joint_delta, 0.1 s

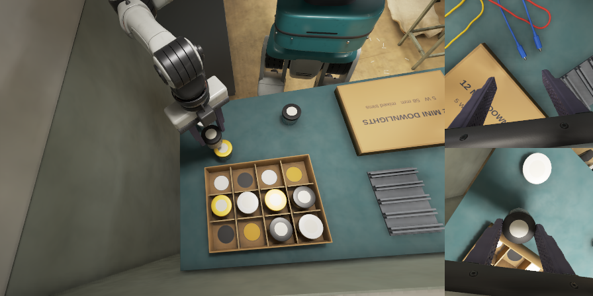R joints 84 47 -75 97 -93 101 0, 480 -245 932, -1 0 -100, -76 65 0, 56. L joints 87 82 -85 117 -90 91 -66, 369 388 904, 0 0 -100, 98 -19 0, 80. Torso joints 331. Base. Camera 691 -84 1425, -33 -22 -92, -24 96 -14

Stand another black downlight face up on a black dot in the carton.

R504452496458490497504491 L487602510497503499396500 B500500500
